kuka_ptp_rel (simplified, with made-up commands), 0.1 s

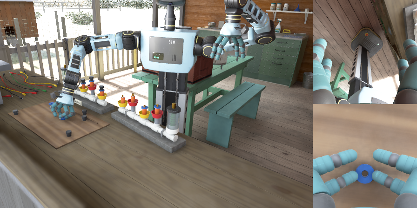R joints 71 76 -94 98 -121 48 -40, 529 -428 893, 45 -11 -88, -23 -97 0, 19, tips 19 -17 109, 19 18 110, -19 18 110, -19 -18 110. L joints 161 72 -125 110 -59 115 -11, 349 339 1254, 0 0 -100, 64 -77 0, 112, tips 19 66 131, 19 -66 131, -19 -66 131, -19 66 131. Torso joints 749. Base. Camera 1413 355 1465, -88 -27 -40, -31 95 3

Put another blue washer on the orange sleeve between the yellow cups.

R: GRIP(15.0)
R: SET_thumb({thumb_x 0.0, thumb_y 1.5, thumb_z -1.5})
R: SET_index({index_x 0.0, index_y -1.2, index_z -1.2})
R: SET_middle({middle_x 0.0, middle_y -0.4, middle_z -2.0})
R: SET_ring({ring_x 0.0, ring_y 0.3, ring_z -2.1})
